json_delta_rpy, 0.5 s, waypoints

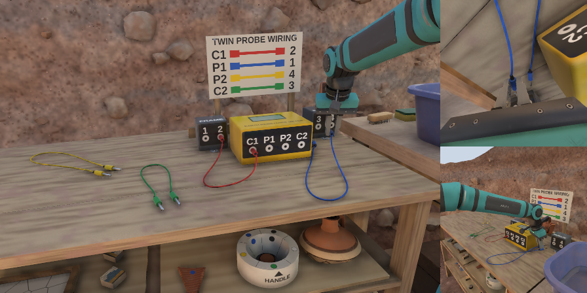R 629 62 66, 28 -2 -96, 7 100 0, 13. Camera -267 306 355, 93 11 -35, 10 -99 -5

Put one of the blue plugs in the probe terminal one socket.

{"arm": {"position": {"x": -127.0, "y": 5.4, "z": 24.7}, "rotation": {"roll": 0.2, "pitch": 0.2, "yaw": 4.6}, "grip": 0.00}}
